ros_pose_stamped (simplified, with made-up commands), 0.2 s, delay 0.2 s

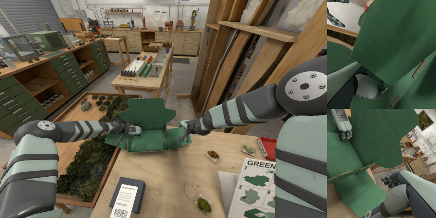R 488 -111 152, 1 0 -100, 95 30 1, 81, tips 13 -11 103, 17 89 104, 3 90 105, -11 90 102. L 570 178 15, 36 0 -93, -14 99 -6, 0, tips 17 -39 101, 13 -47 105, 2 -41 104, -10 -40 100. Base. Head 0 43. Camera 133 -1 666, 73 0 -68, 0 -100 0
right_pose: {position: {x: 0.4885, y: -0.1114, z: 0.1523}, orientation: {x: 0.591, y: 0.807, z: 0.003, w: 0.005}}
right_gripper: {position: 0.0806}
right_thumb: {thumb_x: 0.0126, thumb_y: -0.0107, thumb_z: 0.1032}
right_index: {index_x: 0.0174, index_y: 0.0888, index_z: 0.1043}
right_middle: {middle_x: 0.0030, middle_y: 0.0898, middle_z: 0.1054}
right_ring: {ring_x: -0.0107, ring_y: 0.0898, ring_z: 0.1020}
left_pose: {position: {x: 0.5703, y: 0.1779, z: 0.0149}, orientation: {x: -0.073, y: 0.980, z: -0.014, w: 0.183}}
left_gripper: {position: 0.0000}
left_thumb: {thumb_x: 0.0174, thumb_y: -0.0392, thumb_z: 0.1013}
left_index: {index_x: 0.0134, index_y: -0.0472, index_z: 0.1052}
left_middle: {middle_x: 0.0017, middle_y: -0.0408, middle_z: 0.1042}
left_ring: {ring_x: -0.0096, ring_y: -0.0400, ring_z: 0.1005}
base: {forward: 0.0000, left: 0.0000, turn_left: 0.000}
head: {pan: 0.001, tilt: 0.749}

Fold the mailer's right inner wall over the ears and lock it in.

right_pose: {position: {x: 0.4675, y: -0.1634, z: 0.1436}, orientation: {x: 0.741, y: 0.670, z: 0.035, w: -0.028}}
right_thumb: {thumb_x: 0.0127, thumb_y: -0.0101, thumb_z: 0.1033}
right_index: {index_x: 0.0173, index_y: 0.0888, index_z: 0.1044}
right_middle: {middle_x: 0.0030, middle_y: 0.0900, middle_z: 0.1053}
right_ring: {ring_x: -0.0105, ring_y: 0.0893, ring_z: 0.1019}
left_pose: {position: {x: 0.5616, y: 0.1832, z: -0.0080}, orientation: {x: -0.071, y: 0.984, z: -0.004, w: 0.165}}
left_thumb: {thumb_x: 0.0156, thumb_y: -0.0568, thumb_z: 0.0916}
left_index: {index_x: 0.0166, index_y: -0.0303, index_z: 0.0981}
left_middle: {middle_x: 0.0037, middle_y: -0.0340, middle_z: 0.1005}
left_ring: {ring_x: -0.0098, ring_y: -0.0394, ring_z: 0.1002}
base: {forward: 0.0000, left: -0.0001, turn_left: 0.000}
